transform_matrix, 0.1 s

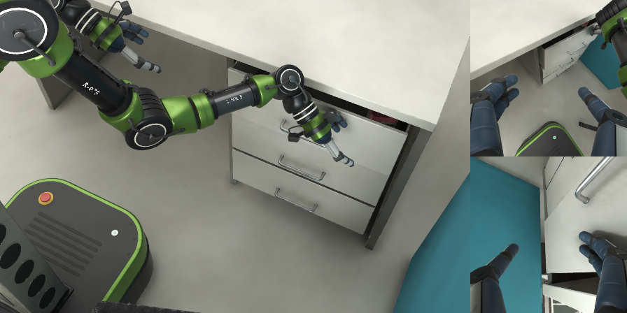R 496 -685 145, 37 -57 -74, 84 54 0, 95, tips 0 -56 145, 12 55 147, -12 56 147. L 387 -204 342, 53 -44 -73, -64 -77 0, 94, tips 0 56 146, 12 -56 146, -12 -55 147. Camera -309 -800 1213, 50 26 -83, 46 -89 -1
right matrix: -0.402 0.839 0.367 0.496 0.616 0.544 -0.570 -0.685 -0.678 -0.003 -0.735 0.145; gripper: 0.095; thumb: 0.000 -0.056 0.145; index: 0.012 0.055 0.147; middle: -0.012 0.056 0.147
left matrix: 0.560 -0.640 0.526 0.387 -0.467 -0.768 -0.438 -0.204 0.685 -0.001 -0.729 0.342; gripper: 0.094; thumb: 0.000 0.056 0.146; index: 0.012 -0.056 0.146; middle: -0.012 -0.055 0.147

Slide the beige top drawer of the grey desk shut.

right matrix: -0.401 0.840 0.366 0.500 0.616 0.543 -0.570 -0.685 -0.678 -0.003 -0.735 0.145; gripper: 0.096; middle: -0.012 0.058 0.147
left thumb: 0.000 0.057 0.145; index: 0.012 -0.055 0.146
